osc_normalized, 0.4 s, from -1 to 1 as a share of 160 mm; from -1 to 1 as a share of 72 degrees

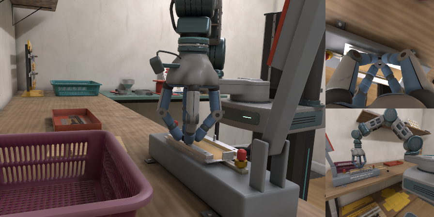R 533 243 99, 0 0 -100, -54 -84 0, 19, tips 0 -19 157, 19 0 156, 0 19 156, -18 0 157. Camera 871 663 230, -54 -83 -15, -84 54 3

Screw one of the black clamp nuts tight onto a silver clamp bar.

[-0.002, 0.001, 0.002, 0.003, 0.006, 0.112, 0.69, 0.000, -0.062, 0.016, 0.092, 0.013, 0.034, 0.000, 0.081, 0.034, -0.095, 0.013, 0.035]
